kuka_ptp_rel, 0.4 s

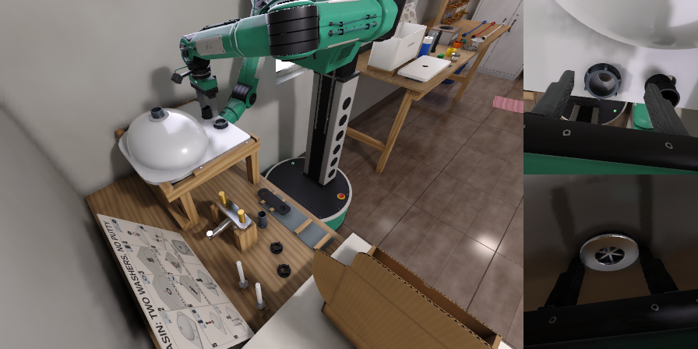R joints 25 -2 -19 53 10 77 -9, 694 -122 293, 44 6 90, 13 -99 0, 62. L joints 97 7 -105 93 96 -76 84, 527 -79 308, 0 0 -100, -2 -100 0, 79. Torso joints 704. Base. Camera 879 667 751, -43 -56 -70, -76 65 -5

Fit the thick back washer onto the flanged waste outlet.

R: PTP_REL {A1 0.09, A2 0.17, A3 -0.39, A4 -0.06, A5 0.43, A6 0.06, A7 -0.20}
R: GRIP(49.8)
L: PTP_REL {A1 -1.16, A2 1.25, A3 -2.73, A4 5.75, A5 -3.05, A6 3.15, A7 4.26}
